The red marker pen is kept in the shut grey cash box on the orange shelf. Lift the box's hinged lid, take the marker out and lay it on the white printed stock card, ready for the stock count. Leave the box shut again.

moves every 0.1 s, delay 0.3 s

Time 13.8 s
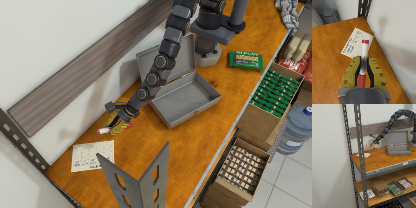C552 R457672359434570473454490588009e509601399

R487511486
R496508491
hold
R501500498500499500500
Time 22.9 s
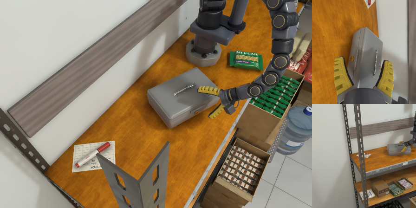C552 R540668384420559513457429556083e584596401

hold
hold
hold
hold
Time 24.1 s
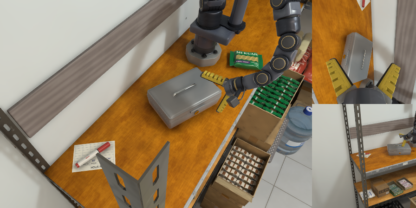C552 R539651380424562520455428553088e579583401

hold
hold
hold
hold
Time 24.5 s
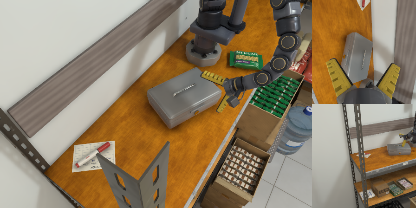C552 R539651380424562520455428553088e579583401

done
